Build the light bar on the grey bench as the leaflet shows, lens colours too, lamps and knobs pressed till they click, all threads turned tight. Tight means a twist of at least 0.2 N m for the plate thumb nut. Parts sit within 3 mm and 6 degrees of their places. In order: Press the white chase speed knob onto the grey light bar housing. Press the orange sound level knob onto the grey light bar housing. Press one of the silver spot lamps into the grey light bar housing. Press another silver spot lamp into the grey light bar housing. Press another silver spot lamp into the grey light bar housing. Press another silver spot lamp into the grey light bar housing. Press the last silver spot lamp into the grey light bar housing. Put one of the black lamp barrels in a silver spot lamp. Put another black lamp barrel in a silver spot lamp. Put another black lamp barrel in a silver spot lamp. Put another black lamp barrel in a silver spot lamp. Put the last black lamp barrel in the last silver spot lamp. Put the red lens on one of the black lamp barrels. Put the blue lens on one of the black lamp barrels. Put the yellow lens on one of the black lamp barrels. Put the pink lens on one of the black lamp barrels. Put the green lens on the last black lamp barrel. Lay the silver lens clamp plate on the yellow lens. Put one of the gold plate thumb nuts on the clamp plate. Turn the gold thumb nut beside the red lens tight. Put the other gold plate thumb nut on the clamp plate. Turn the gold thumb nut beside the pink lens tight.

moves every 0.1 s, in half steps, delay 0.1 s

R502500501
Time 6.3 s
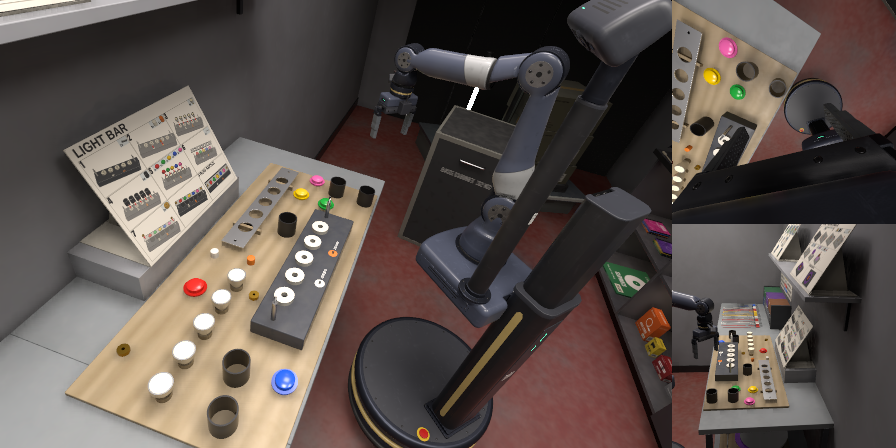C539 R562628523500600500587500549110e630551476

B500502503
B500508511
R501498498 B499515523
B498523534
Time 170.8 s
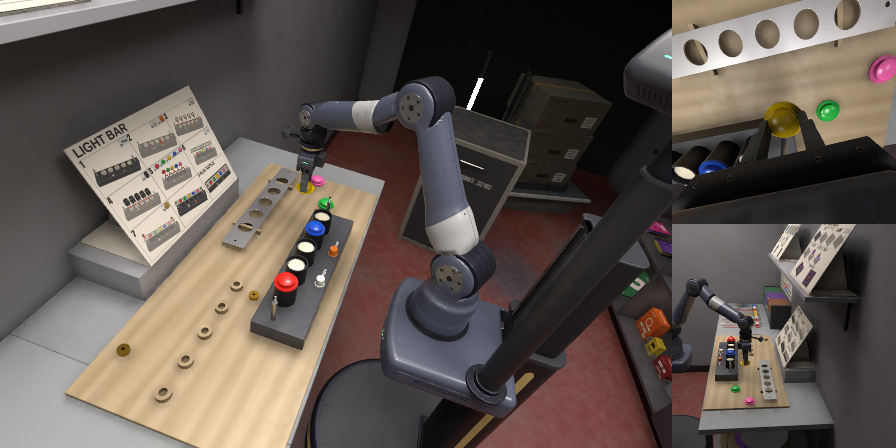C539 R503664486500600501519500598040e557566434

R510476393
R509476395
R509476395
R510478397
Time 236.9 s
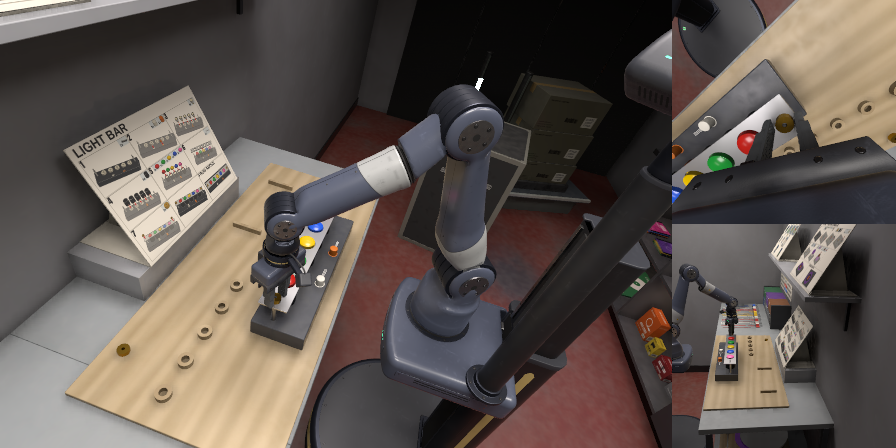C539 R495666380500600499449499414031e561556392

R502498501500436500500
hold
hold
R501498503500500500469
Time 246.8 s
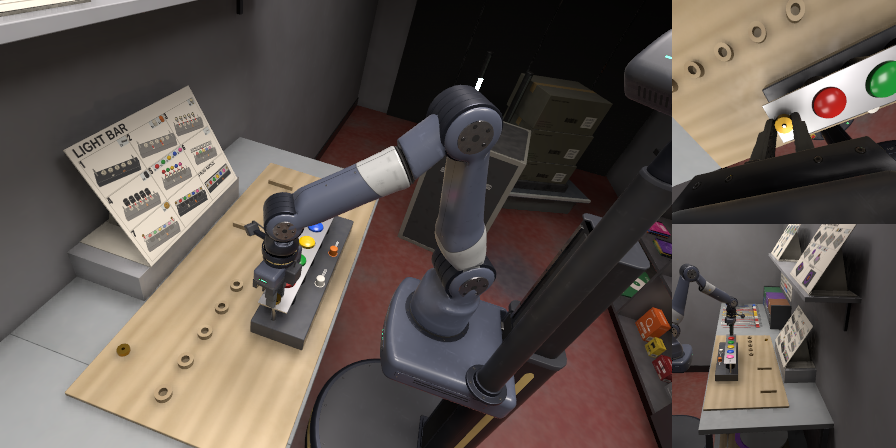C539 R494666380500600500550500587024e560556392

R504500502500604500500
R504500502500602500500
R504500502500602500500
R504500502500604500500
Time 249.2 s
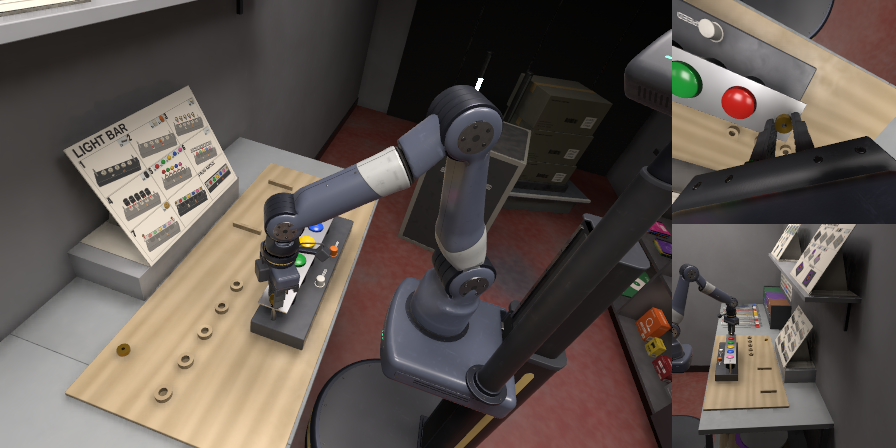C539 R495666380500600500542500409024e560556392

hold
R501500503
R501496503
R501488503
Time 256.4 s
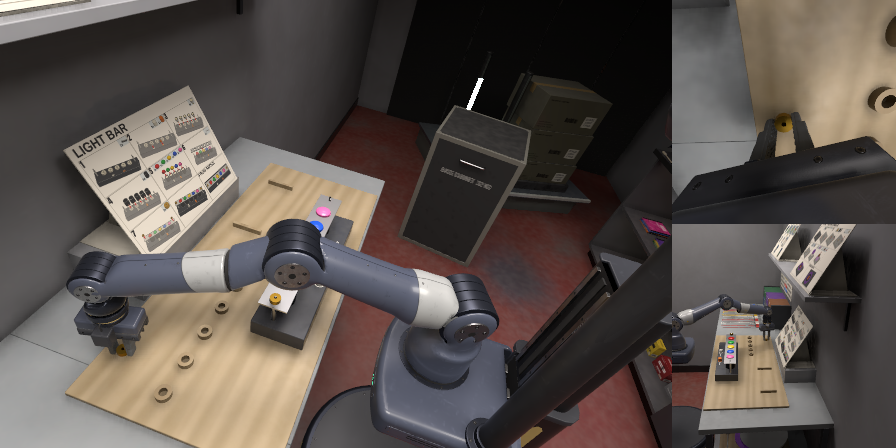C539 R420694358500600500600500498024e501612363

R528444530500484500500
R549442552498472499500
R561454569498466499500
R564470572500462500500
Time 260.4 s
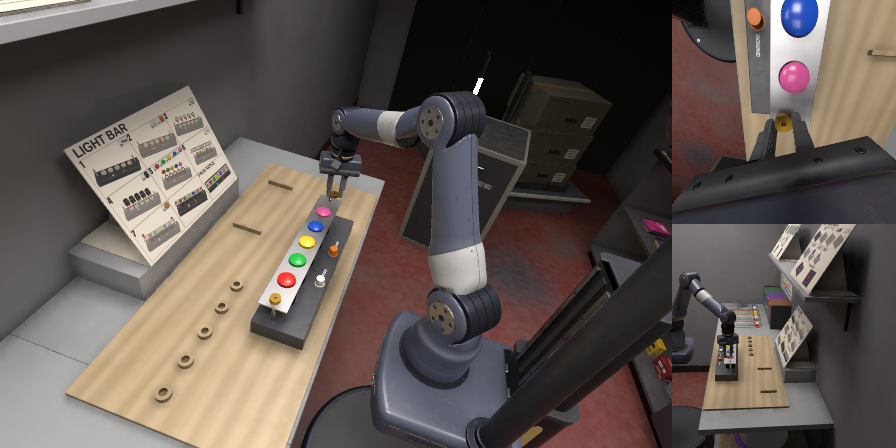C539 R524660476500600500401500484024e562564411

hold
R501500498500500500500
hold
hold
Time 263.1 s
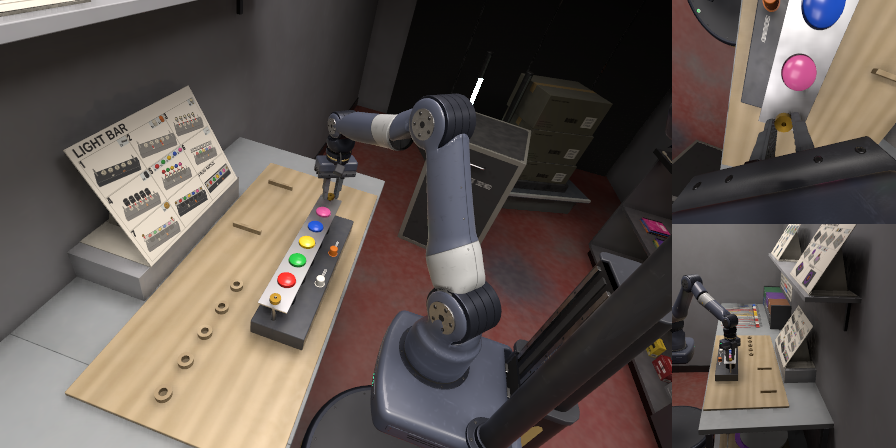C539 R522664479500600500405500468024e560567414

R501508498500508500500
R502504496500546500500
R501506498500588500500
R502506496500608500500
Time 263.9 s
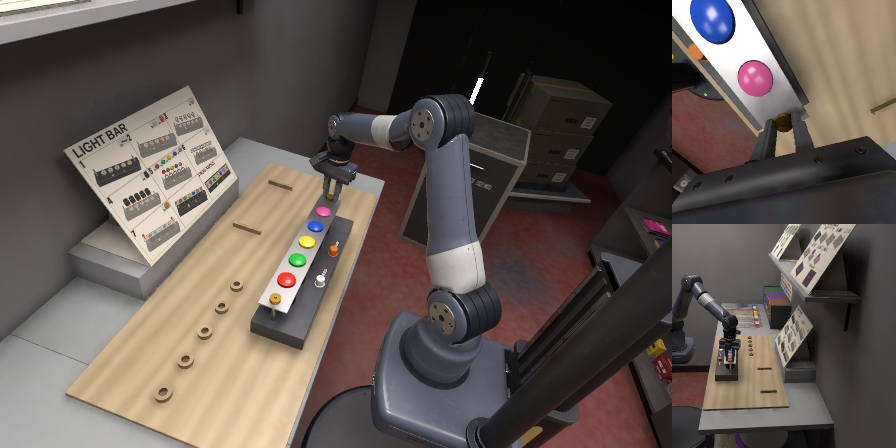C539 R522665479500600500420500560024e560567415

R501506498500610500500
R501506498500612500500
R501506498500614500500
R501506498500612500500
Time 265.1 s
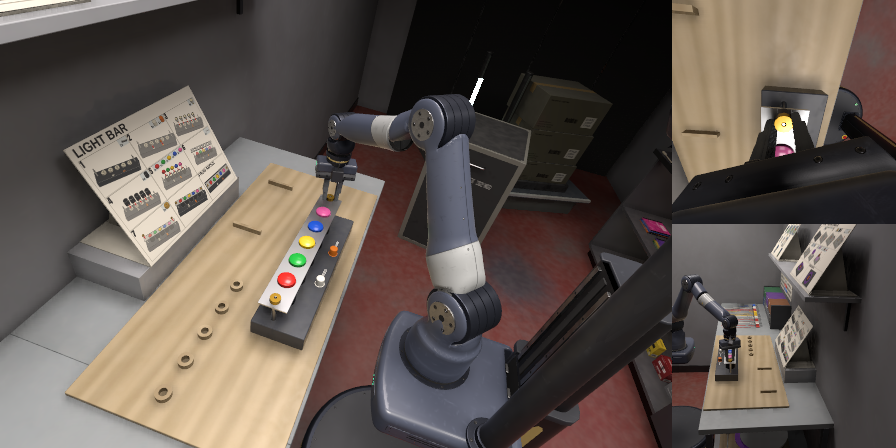C539 R522665479500600500600500499024e560567415

R500506500501612498500
R503506499500612500500
R503506499500612500500
R503506499501612498500
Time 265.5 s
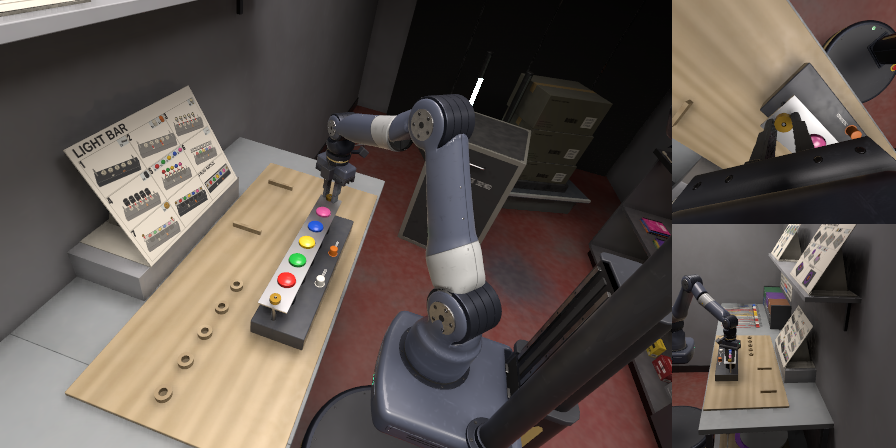C539 R522665479500600500566500425024e560567415

R503506499501610498500
R503506499500610500500
R503506499500612500500
R503506499501612498500
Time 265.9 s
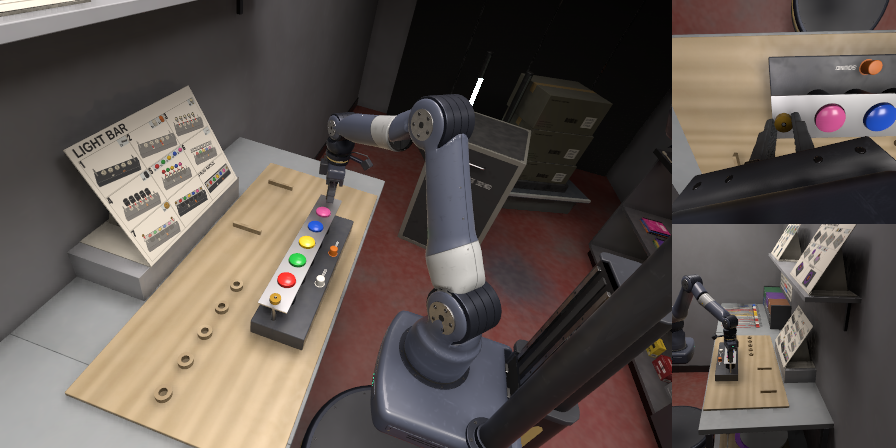C539 R522665479500600500489500401024e560567415

R503506499501604498510
R501506498500568500507
hold
hold
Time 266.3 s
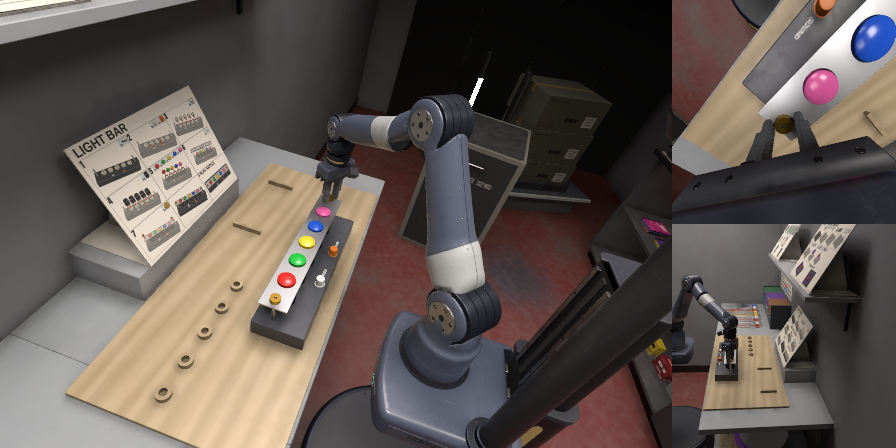C539 R522666479500600500428500431031e560567415

R503498499501492498500
R503498499500454500500
R501498498500412500500
R500500500500394500500
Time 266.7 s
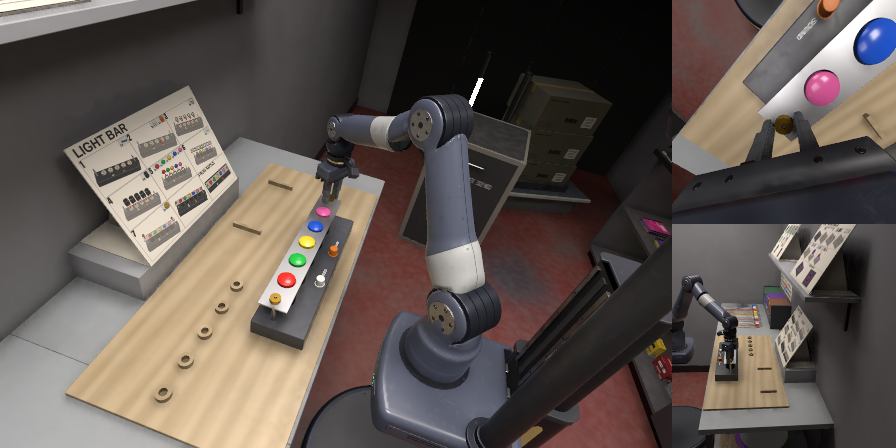C539 R522666479500600500438500422031e560567415

R500500500500390500500
R501498498499390502500
R501498498499388502500
R503500499500388500500
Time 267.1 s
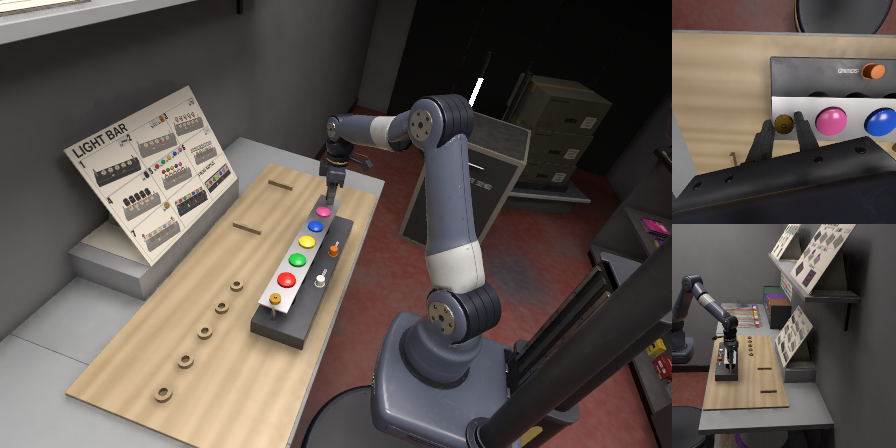C539 R522666479500600500514500401031e560567415

R503500499500388500500
R501498498498388499500
R501498498498392499500
R500500500500392500500
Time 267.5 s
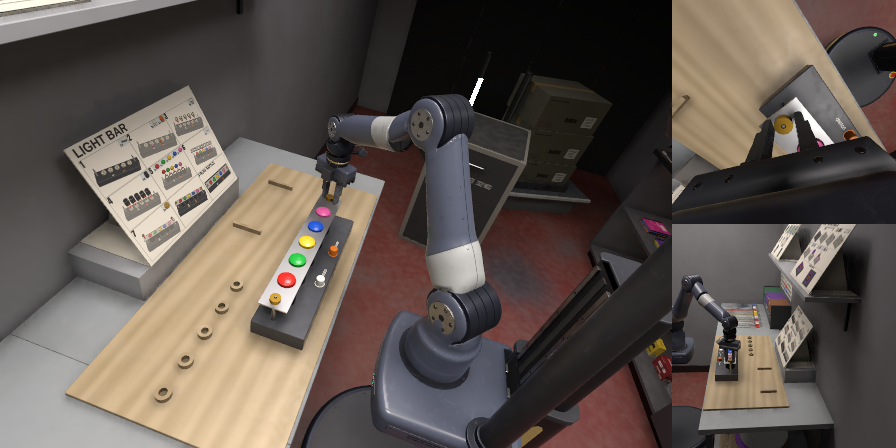C539 R522666479500600500584500445031e560567415

R500500500499390502500
R501498498499388502500
R501498498500390500500
R501500498500390500500
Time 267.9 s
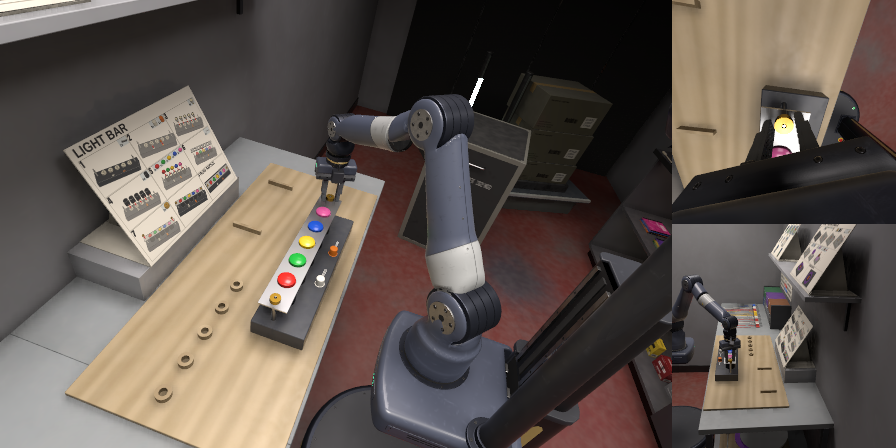C539 R522666479500600500597500525031e560567415

R500500500500390500500
R502498501500390500500
R503498499500388500500
R501500498500388500500
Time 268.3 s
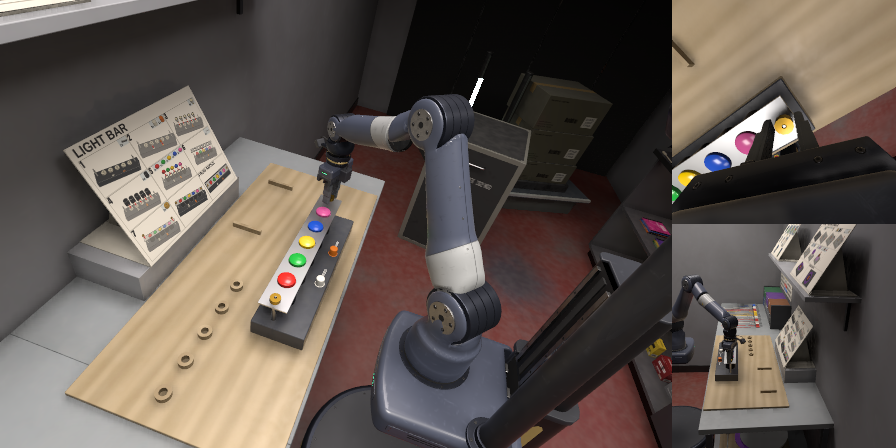C539 R522666479500600500547500588031e560567415

R501500498500390500500
R501498498498388499500
R501498498500390500500
R500500500500390500500
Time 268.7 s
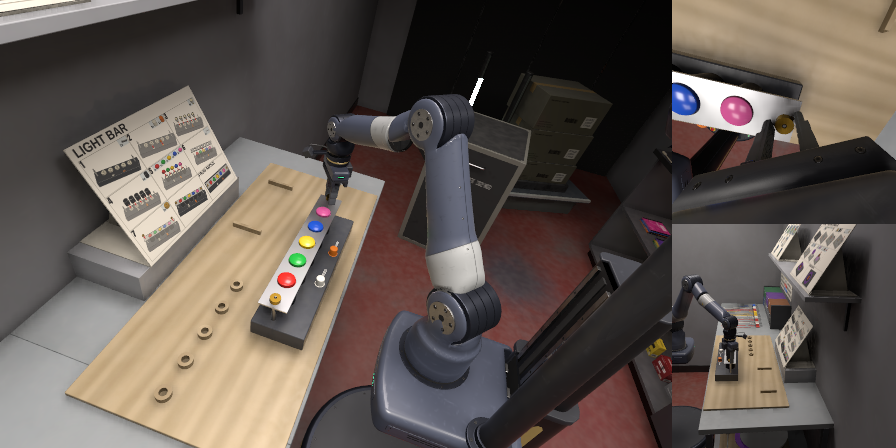C539 R522666478500600500465500594031e560567415

R500500500500390500500
R500498500500390500500
R501498498499388502500
R503498499499390502500
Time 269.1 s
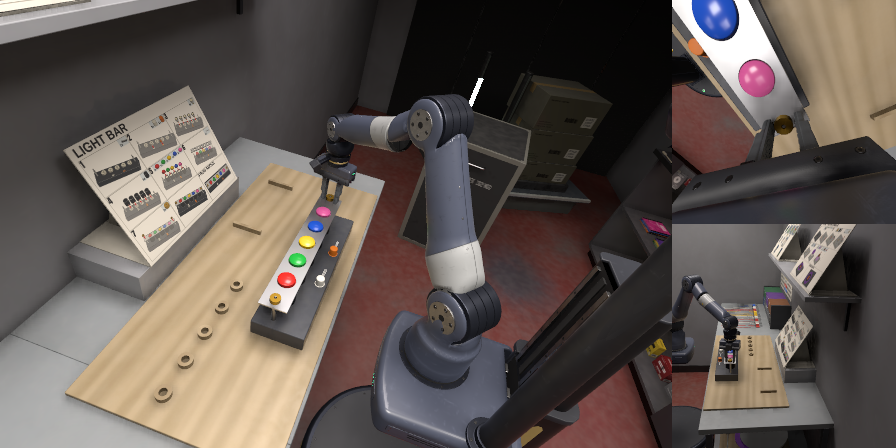C539 R522666479500600500407500537031e560567415

R503500499500398500500
R501500498500434500500
hold
hold
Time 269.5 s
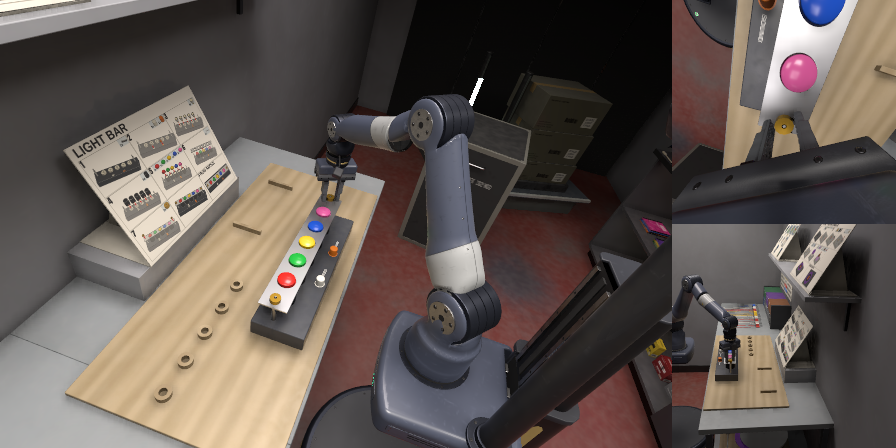C539 R522666479500600500405500469031e560567415

R500498500500500500469
hold
hold
hold
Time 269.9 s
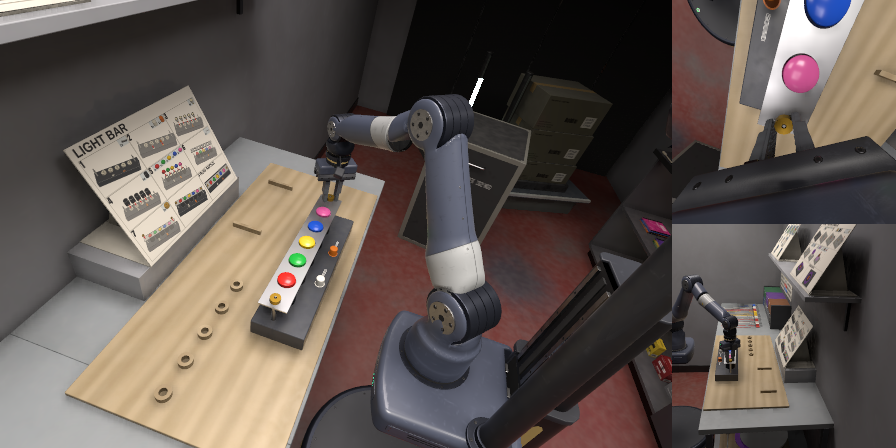C539 R522666479500600500405500468024e560567415

hold
hold
R501500498500546500500
R501500498500594500500
R501500498500610500500
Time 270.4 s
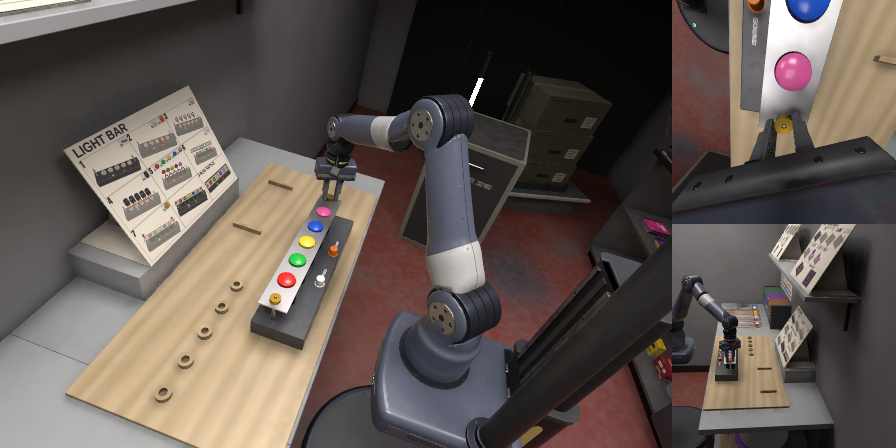C539 R522666479500600500400500491024e560567415

R501500498501610498500
R501500498501610498500
R501500498501612498500
R501500498500610500500
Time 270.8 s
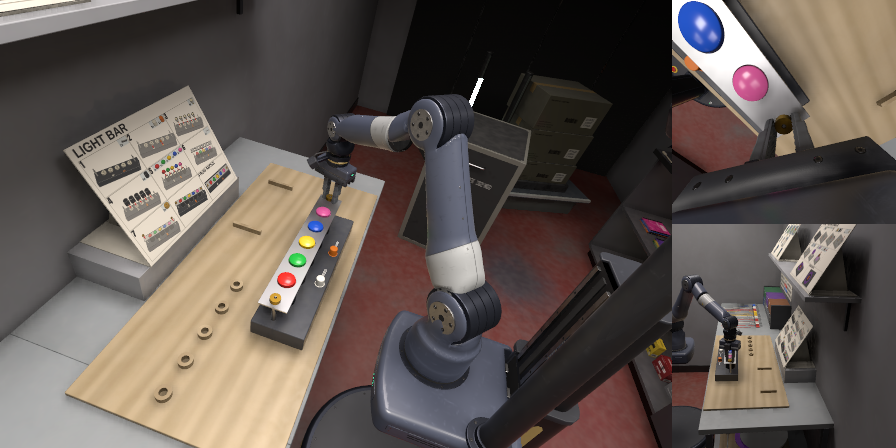C539 R522666479500600500427500568024e560567415

R501500498500610500500
R501500498501610498500
R501500498501610498500
R501500498500610500500
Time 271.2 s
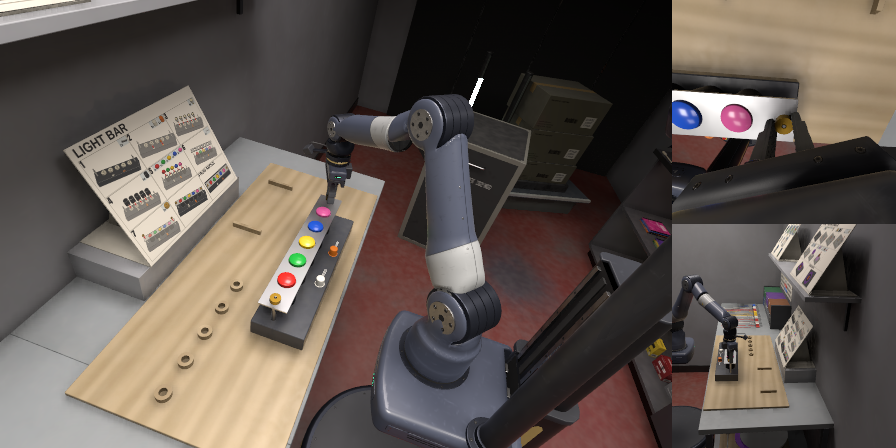C539 R522666479500600500502500600024e560567415

R501500498500610500500
R501500498500612500500
R501500498500612500500
R501500498501610498500
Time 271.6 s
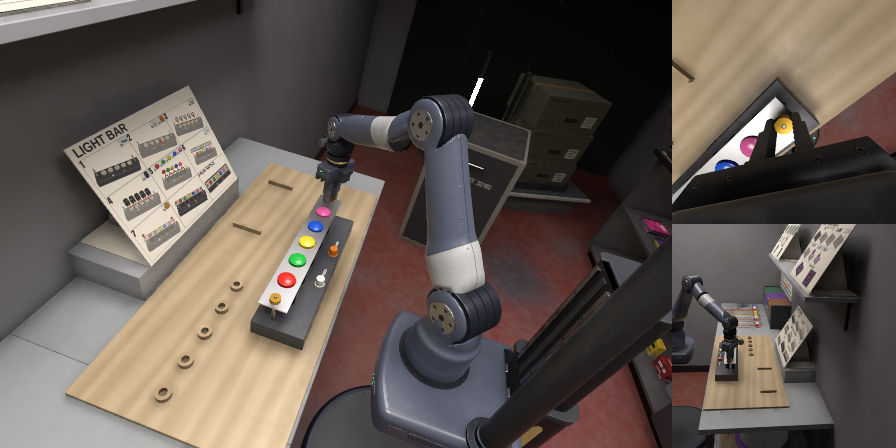C539 R522666479500600500575500566024e560567415

R501500498501612498500
R501500498501610498500
R501500498503610499500
R501500498503610499500
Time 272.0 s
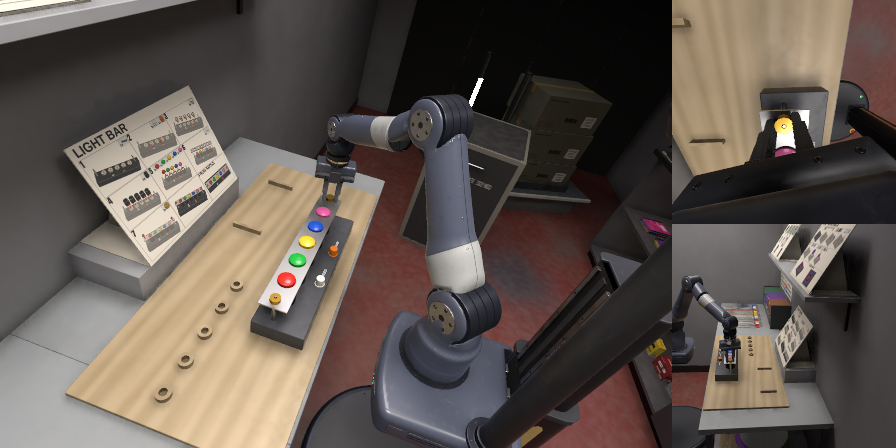C539 R522666479500600500599500488024e560567415

R501500498500610500500
R501500498500612500500
R501500498500612500500
R501500498500612500500
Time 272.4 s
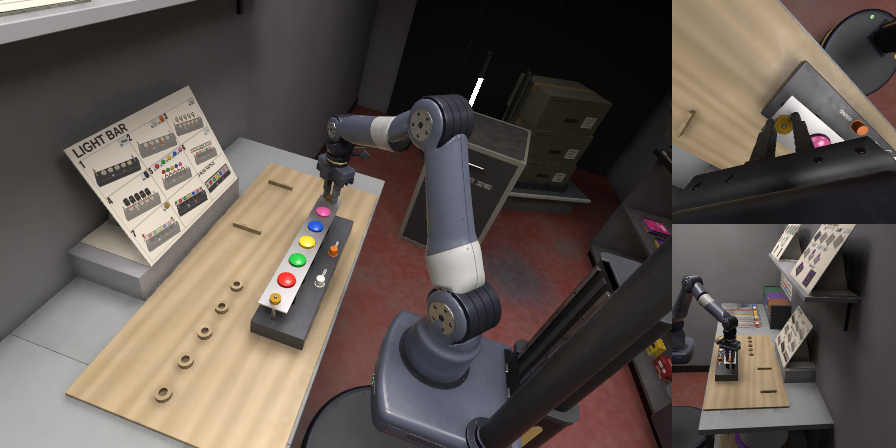C539 R522666479500600500558500419024e560567415

R501500498500610500500
R501500498500610500500
R501500498501612498500
R501500498501612498500
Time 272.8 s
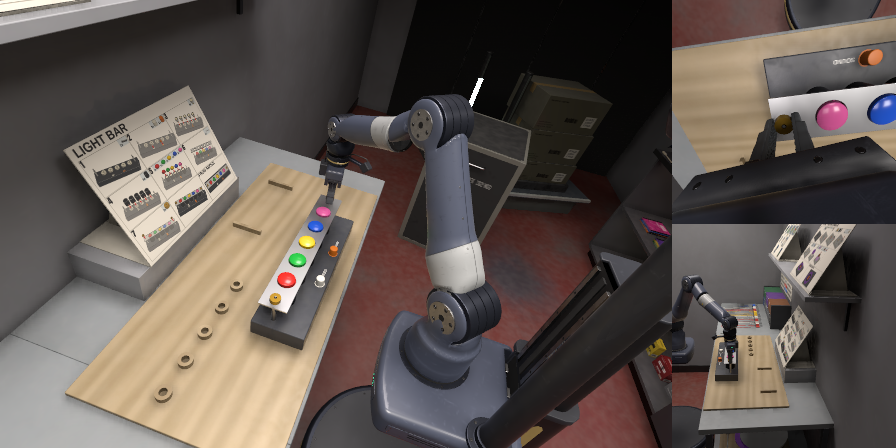C539 R522666479500600500479500402024e560567415

R501500498501604498510
R501500498502564501507
R501500498502522501500
hold
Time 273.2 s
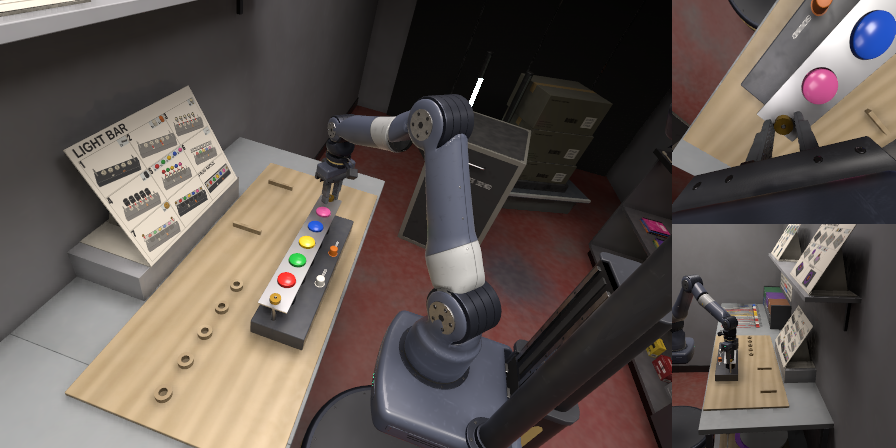C539 R522666478499600500427500432031e560567415

R500500500500492500500
R500498500500452500500
R501498498500412500500
R501498498500392500500
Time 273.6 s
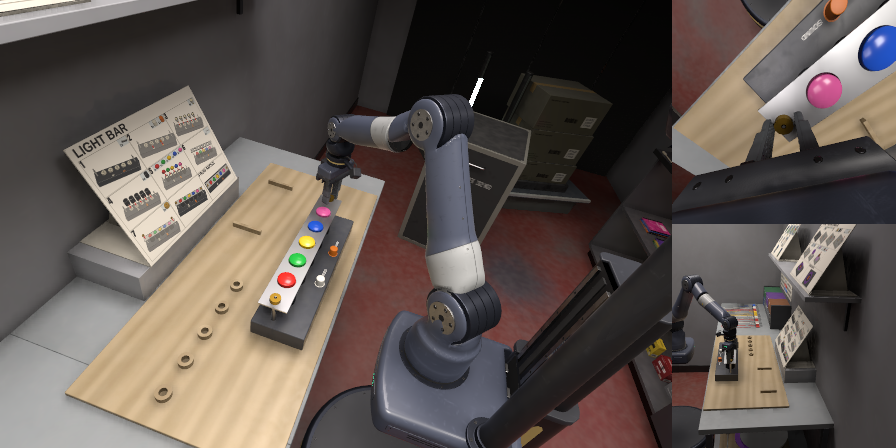C539 R522666479500600500445500416031e560567415

R503498499500390500500
R502498501500388500500
R500500500500390500500
R501500498498388499500
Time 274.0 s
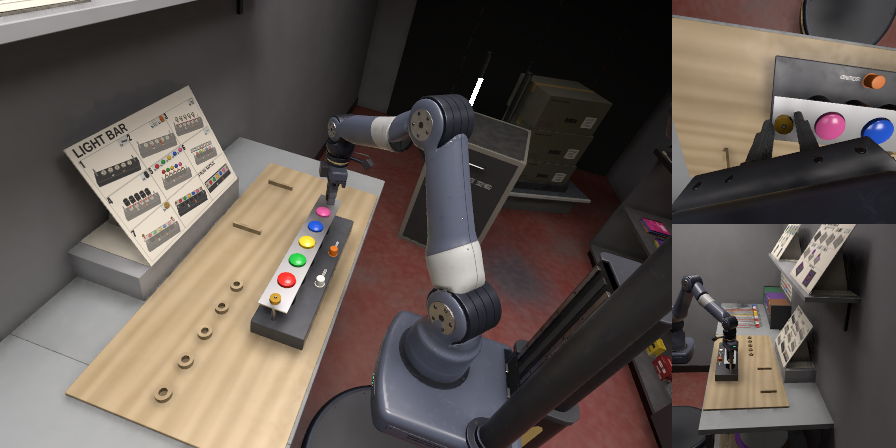C539 R522666479500600500525500403031e560567415

R501498498498390499500
R500498500500390500500
R500498500499390502500
R501498498499388502500
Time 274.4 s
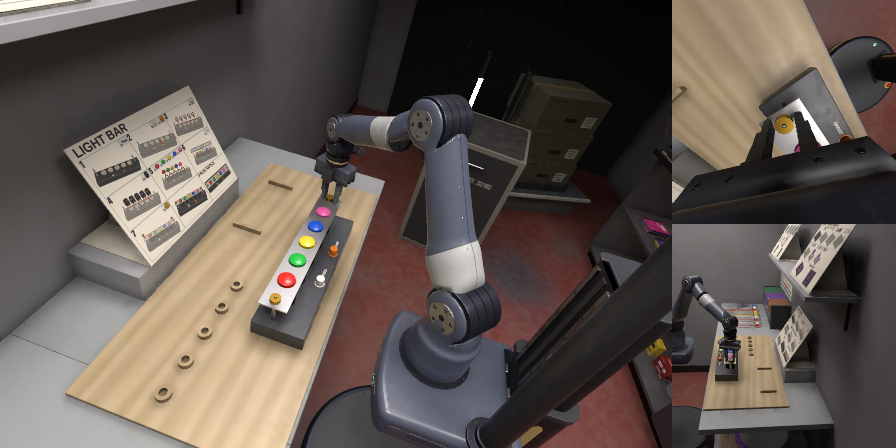C539 R522666479500600500588500453031e560567415

R503500499500390500500
R503500499500390500500
R501498498500390500500
R501498498500390500500
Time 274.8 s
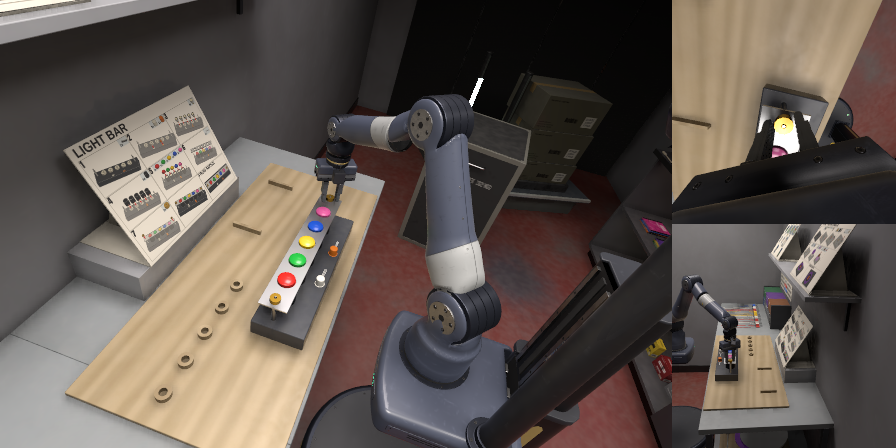C539 R522666479500600500594500535031e560567415

R501498498500390500500
R501500498498390499500
R500498500498390499500
R500498500500388500500
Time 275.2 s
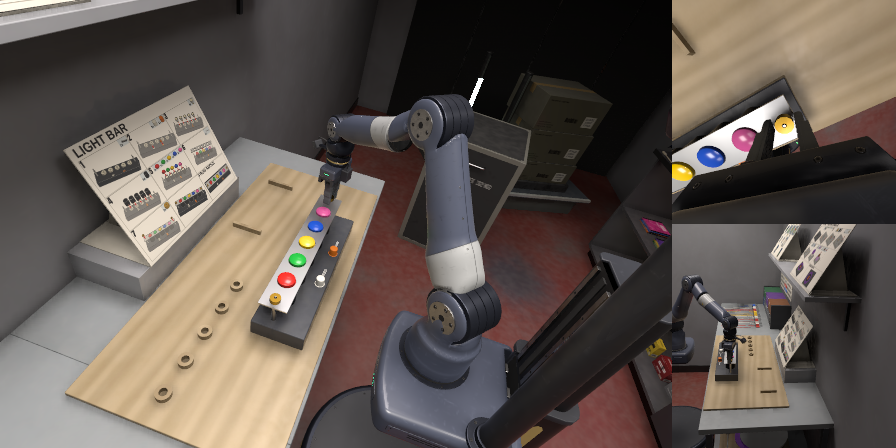C539 R522666478500600500537500593031e560567415

R503498499500390500500
R501500498500390500500
R500500500499390502500
R500498500499388502500
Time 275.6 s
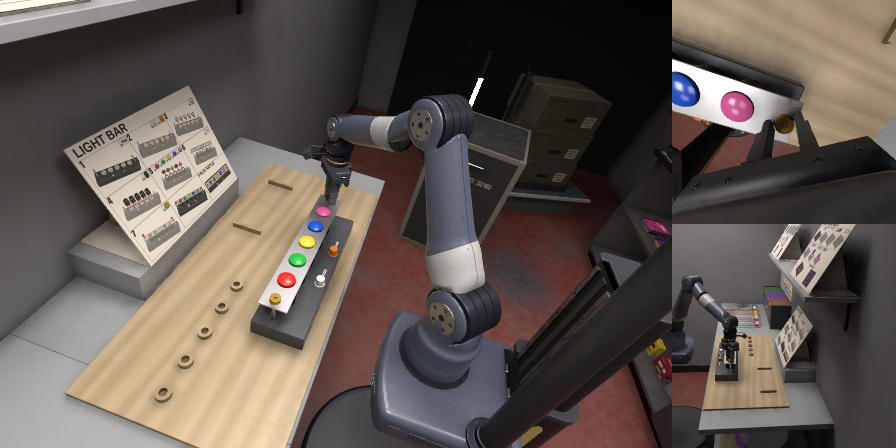C539 R522666478500600500456500590031e560567415

R503498499500390500500
R501498498500390500500
R501498498500390500500
R500498500500390500500
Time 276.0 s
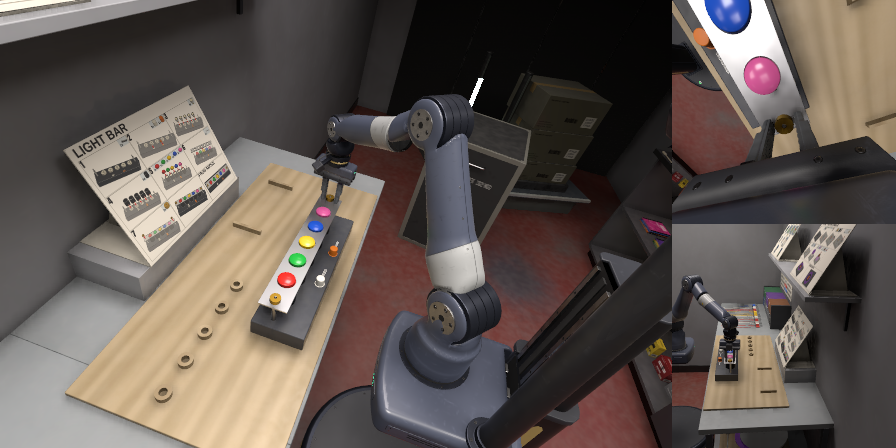C539 R522666479500600500404500527031e560567415

R500500500500396500500
R501500498500436500500
hold
hold
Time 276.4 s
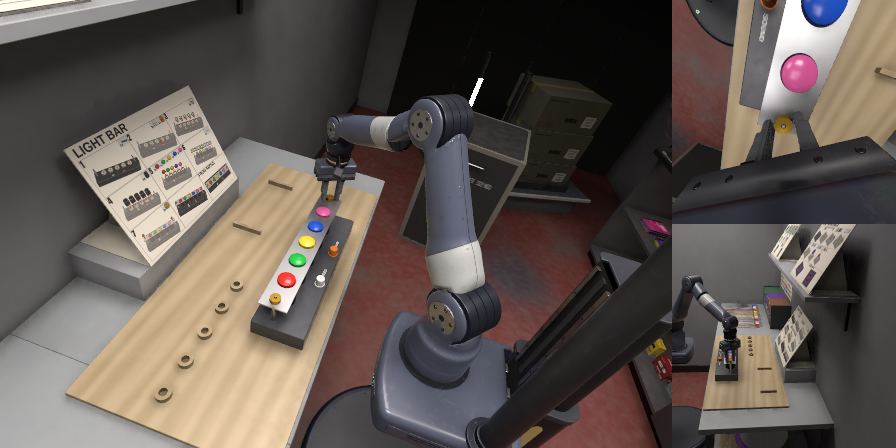C539 R522666479500600500405500468031e560567415

R503498499500500500469
hold
hold
hold
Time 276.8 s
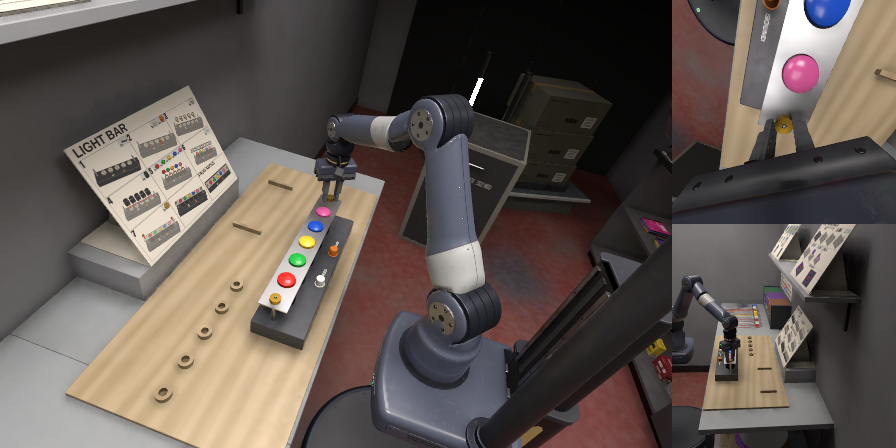C539 R522666479500600500405500468024e560567415

hold
hold
R500500500500546500500
R500500500500594500500
R500500500500610500500
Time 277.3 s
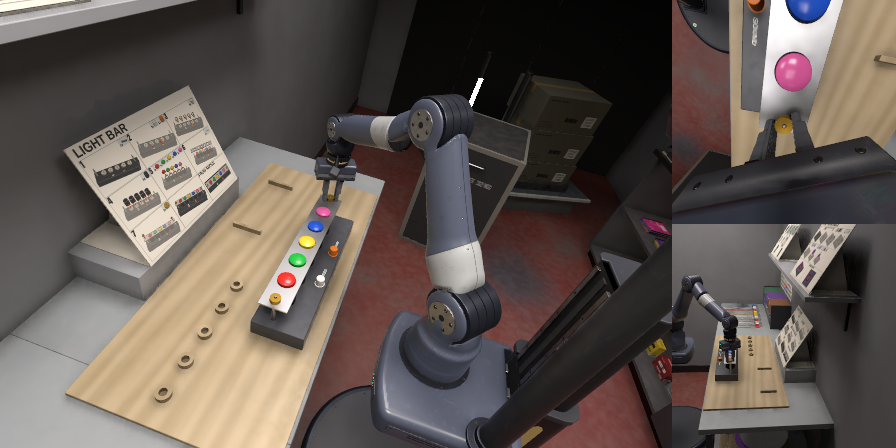C539 R522666479500600500400500492024e560567415

R500500500500608500500
R500500500502610501500
R503500499502612501500
R503500499500610500500
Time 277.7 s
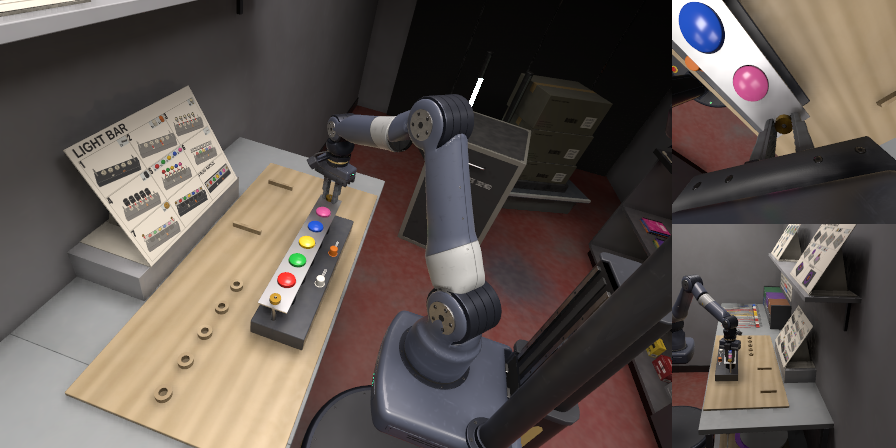C539 R522666479500600500427500568024e560567415

R503500499500612500500
R503500499501612498500
R503500499501610498500
R503500499500610500500
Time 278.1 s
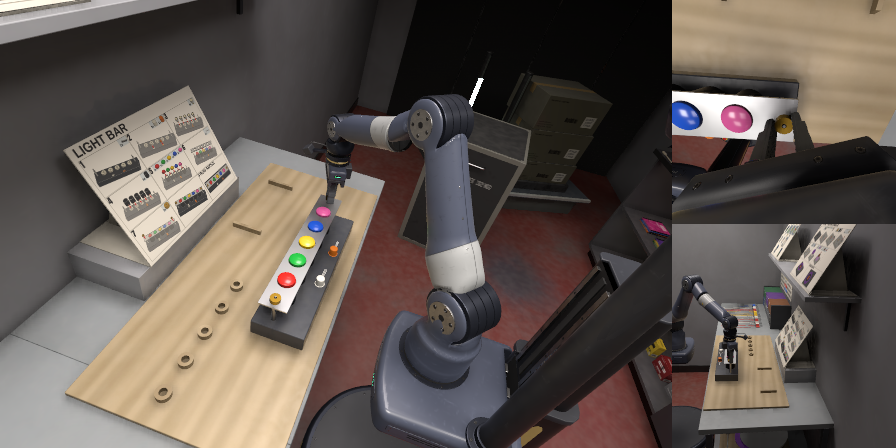C539 R522666479500600500501500600024e560567415

R503500499500612500500
R503500499500610500500
R501500498501612498500
R501500498501610498500
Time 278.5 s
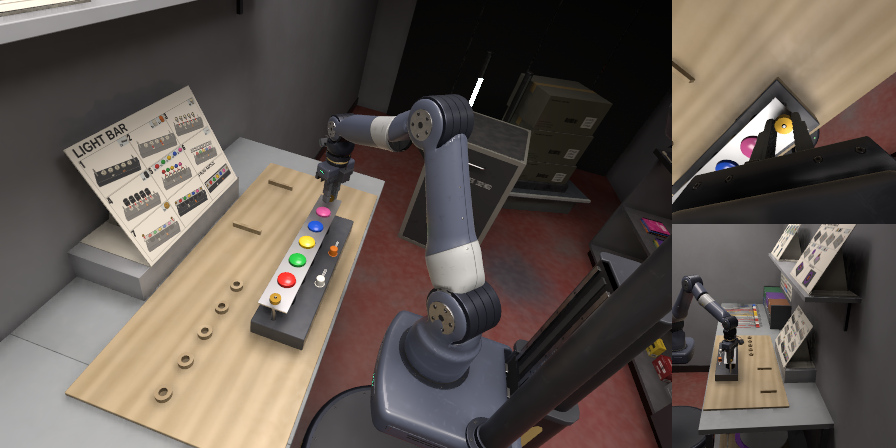C539 R522666479500600500575500566024e560567415

R501500498501610498500
R501500498502610501500
R501500498503610499500
R501500498501610498500
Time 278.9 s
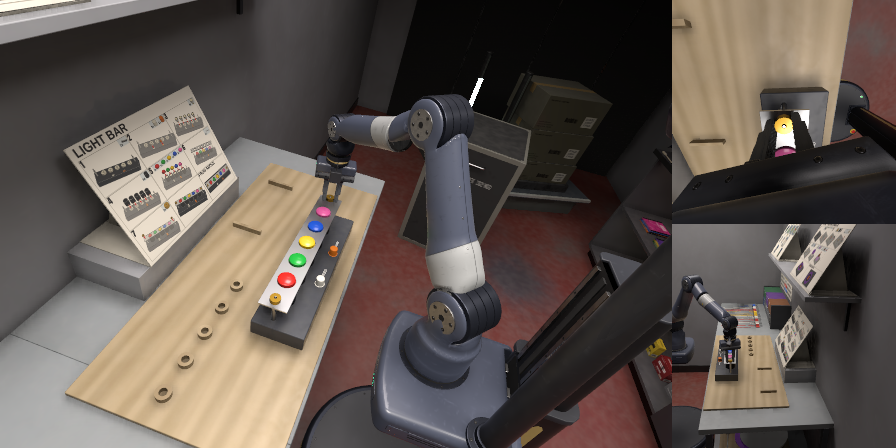C539 R522666479500600500599500488024e560567415

R501500498500612500500
R501500498500610500500
R501500498500610500500
R501500498500610500500
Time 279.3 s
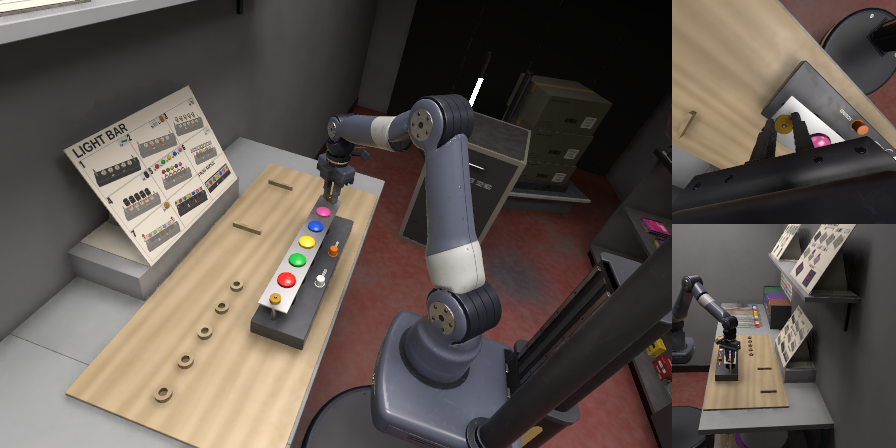C539 R522666479500600500558500419024e560567415

R501500498500612500500
R501500498500612500500
R501500498501610498500
R501500498501610498500
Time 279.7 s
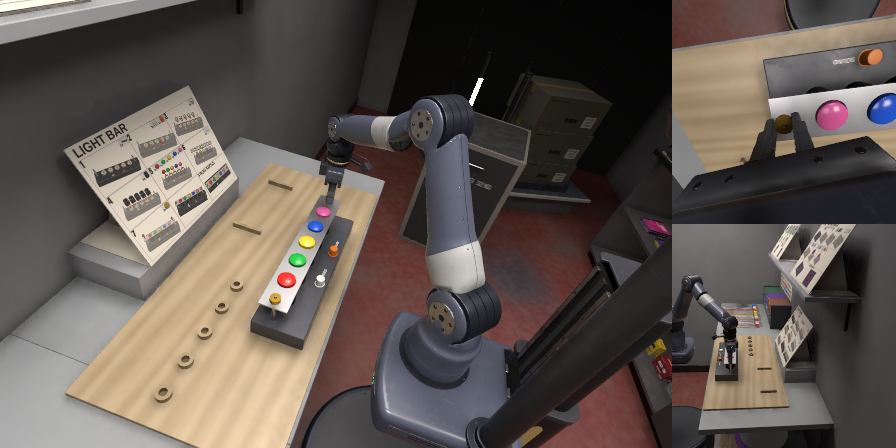C539 R522666479500600500478500402024e560567415

R501500498501604498510
R500500500502566501507
R500500500502522501500
hold
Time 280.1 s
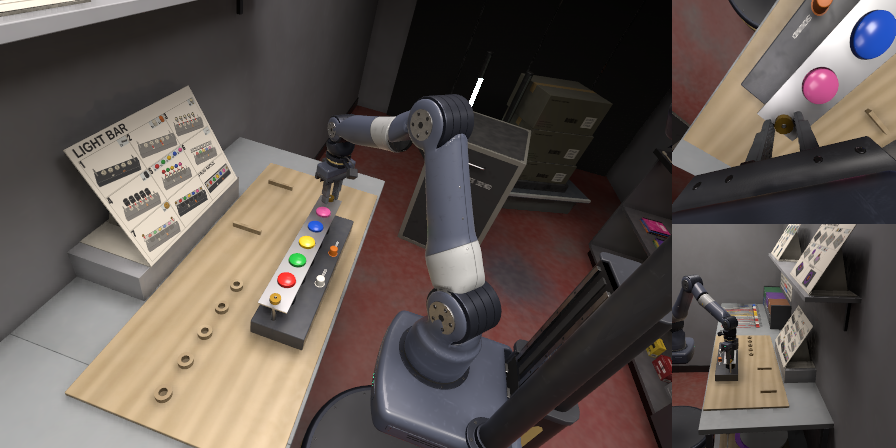C539 R522666479499600500427500432031e560567415

R501498498500492500500
R501498498500454500500
R501500498500412500500
R501500498500392500500
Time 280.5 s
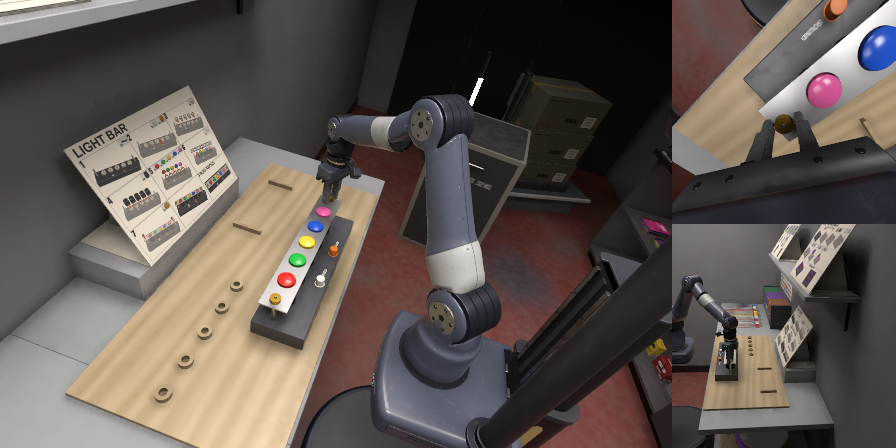C539 R522666479500600500444500417031e560567415

R501498498500388500500
R501498498500390500500
R502498501498388499500
R502498501498388499500
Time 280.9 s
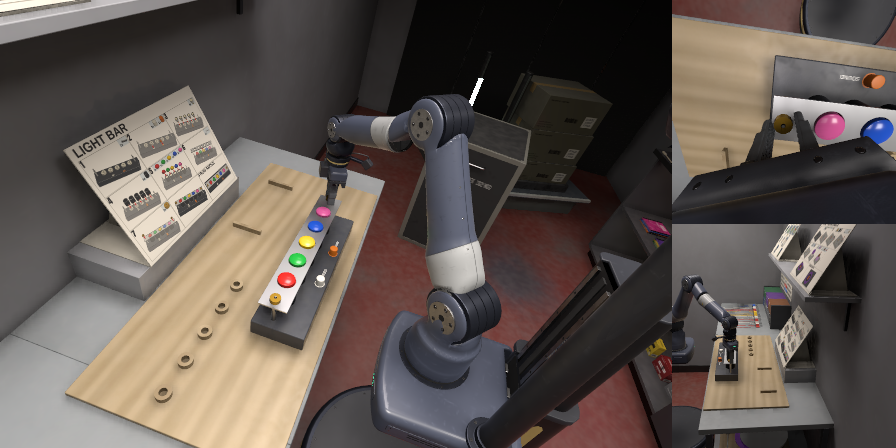C539 R522666478500600500525500403031e560567415

R500500500500390500500
R501500498499390502500
R501498498499390502500
R503498499500388500500
